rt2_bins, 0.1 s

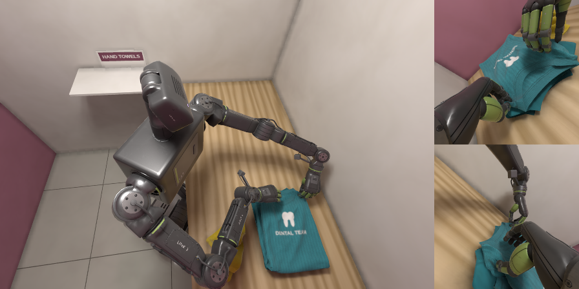R 446 146 91, 21 19 -96, 73 62 28, 46, tips 15 16 125, 21 77 126, 4 77 125, -13 78 122, -28 80 109. L 601 252 60, -3 -9 -100, -25 96 -8, 0, tips 15 -48 120, 21 -59 126, 5 -56 124, -12 -51 121, -28 -53 109. Base. Camera 309 -303 1020, -18 54 -82, 91 42 7

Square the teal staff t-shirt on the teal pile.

0 128 128 124 128 128 128 133 128 128 128 128 128 128 128 128 128 128 128 128 128 128 128 128 128 128 128 128 128 255 128 128 128 128 128 128 128 128 128 128 128 128 128 128 128 128 128 128
